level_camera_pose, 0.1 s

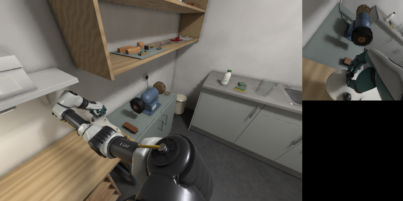R -348 511 522, 0 100 0, 73 0 69, 19, tips 14 30 124, 23 63 125, 6 63 126, -10 42 56, -22 42 51. Base. Camera 1535, 0 60 80, 100 -1 0
R413628380500600500573500569019t500500500i500500500m500500500r500500500l500500500 B500500500

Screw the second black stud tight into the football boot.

R413628380500600500539500592021m500502500r500499503l500499501
